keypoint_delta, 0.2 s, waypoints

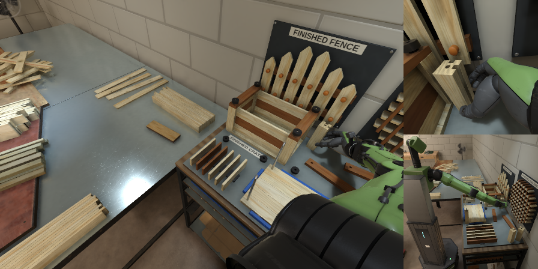R 525 630 553, -49 70 52, 75 3 67, 51, tips 15 14 124, 24 79 125, 6 79 126, -10 40 66. Base. Head -35 47. Camera 1548, 0 73 68, 100 0 0

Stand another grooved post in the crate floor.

R491502506501502501509500505t500500500i500500500m500500500r500500500 B500500500
